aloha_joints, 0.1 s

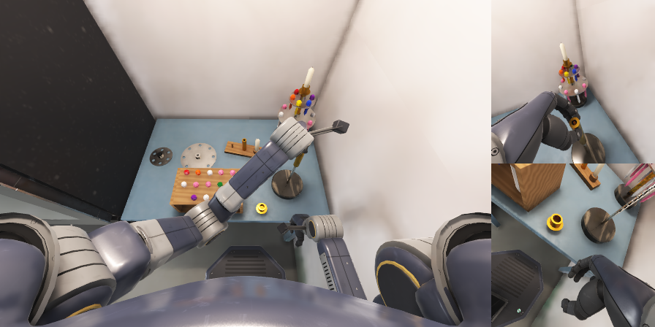R joints -4 -34 1 116 0 -69 4, 213 -191 63, -42 1 -91, 91 0 -42, 41, tips 15 19 124, 24 75 126, 7 74 125, -10 40 66, -22 39 60. L joints -42 37 -12 88 -11 -84 59, 452 -193 310, 1 -40 -92, -100 0 -1, 14, tips 15 -32 124, 24 -60 126, 6 -62 125, -10 -43 55, -22 -42 51. Torso joints 701. Base. Head 0 59. Camera 100 -1 786, 52 0 -86, 0 -100 0
[-0.727, 0.642, -0.208, 1.537, -0.185, -1.472, 1.028, 0.14, 0.015, -0.032, 0.124, 0.024, -0.060, 0.126, 0.006, -0.062, 0.125, -0.010, -0.043, 0.055, -0.022, -0.042, 0.051, -0.072, -0.594, 0.019, 2.018, 0.003, -1.210, 0.062, 0.42, 0.015, 0.019, 0.124, 0.024, 0.075, 0.126, 0.007, 0.074, 0.125, -0.010, 0.040, 0.066, -0.022, 0.039, 0.060, 0.701, 0.000, 0.000, 0.000, 0.000, 1.028]

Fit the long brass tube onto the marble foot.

[-0.724, 0.556, -0.216, 1.497, -0.206, -1.349, 1.059, 0.00, 0.017, -0.046, 0.120, 0.022, -0.052, 0.123, 0.006, -0.055, 0.122, -0.010, -0.043, 0.055, -0.021, -0.041, 0.051, -0.072, -0.594, 0.019, 2.017, 0.002, -1.210, 0.062, 0.42, 0.015, 0.018, 0.124, 0.024, 0.075, 0.126, 0.007, 0.074, 0.125, -0.010, 0.040, 0.065, -0.021, 0.039, 0.059, 0.701, 0.000, 0.000, 0.000, 0.000, 1.027]
